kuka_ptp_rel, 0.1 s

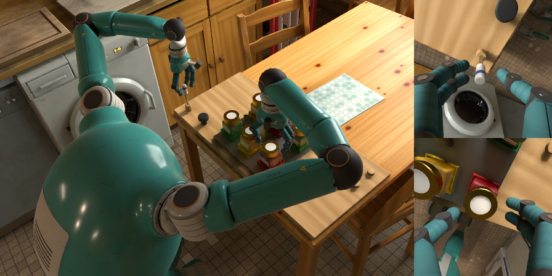R joints 126 63 -75 114 105 -91 143, 457 -105 877, 0 0 -100, 43 -90 0, 66, tips 0 -43 145, 12 40 147, -12 40 147. L joints 141 100 -100 125 -72 86 -104, 417 305 875, -1 1 -100, -91 -41 1, 39, tips 0 29 145, 12 -27 146, -12 -28 147. Torso joints 319. Base. Camera -91 -668 1747, 35 60 -73, 79 -60 -11

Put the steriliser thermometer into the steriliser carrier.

R: PTP_REL {A1 0.40, A2 2.50, A3 0.96, A4 0.47, A5 1.29, A6 -1.29, A7 -1.55}
R: GRIP(66.7)
L: GRIP(31.6)
L: SET_thumb({thumb_x 0.0, thumb_y -1.2, thumb_z 0.0})
L: SET_index({index_x 0.0, index_y 2.0, index_z 0.0})
L: SET_middle({middle_x 0.0, middle_y 1.5, middle_z 0.0})
